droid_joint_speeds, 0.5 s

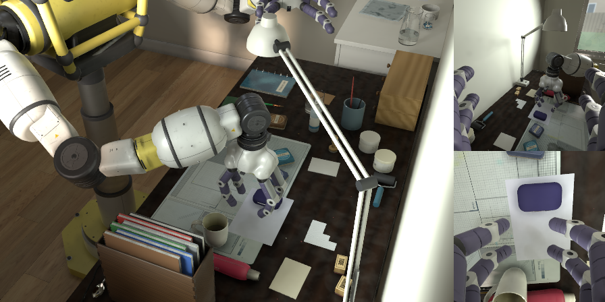R joints 67 11 -61 73 63 -103 43, 800 -70 812, -1 3 -100, 99 16 0, 72, tips 29 -49 235, 29 49 234, -29 49 234, -29 -49 235. L joints 12 54 11 126 102 -48 68, 663 350 1210, 61 -79 -7, -79 -61 3, 202, tips 29 117 235, 29 -117 234, -29 -117 234, -29 117 234. Torso joints 610. Camera 1443 -1003 1953, -48 60 -64, 79 61 -1

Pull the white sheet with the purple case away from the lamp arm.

[-0.02, -0.08, -0.06, -0.22, -0.04, 0.09, -0.20, 0.64, 0.000, 0.000, 0.000, 0.000, 0.000, 0.000, 0.000, 0.000, 0.000, 0.000, 0.000, 0.000, 0.00, 0.00, 0.00, 0.00, 0.00, 0.00, 0.00, 0.00, 0.000, 0.000, 0.000, 0.000, 0.000, 0.000, 0.000, 0.000, 0.000, 0.000, 0.000, 0.000, 0.000]
